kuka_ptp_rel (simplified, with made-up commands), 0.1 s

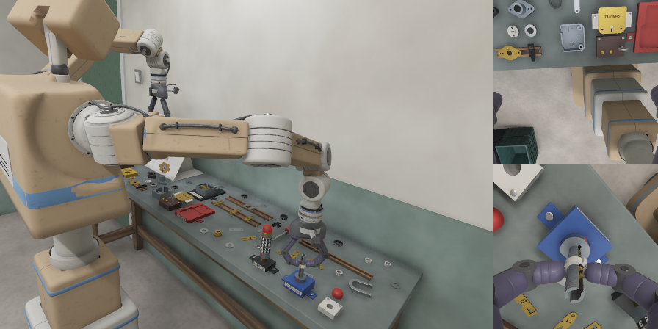R joints 101 56 -122 72 -70 13 -27, 402 -515 68, -1 0 -100, -69 72 0, 14, tips 0 -16 130, 0 14 130. L joints 136 18 -115 88 -84 43 -117, 400 205 326, 0 0 -100, 0 -100 0, 126, tips 0 75 146, 0 -74 147. Torso joints 554. Base. Camera -206 -851 569, 69 65 -32, 70 -71 7

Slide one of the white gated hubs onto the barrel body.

R: PTP_REL {A1 -1.18, A2 -0.25, A3 0.04, A4 -0.53, A5 1.02, A6 -0.11, A7 -0.01}
R: GRIP(0.4)
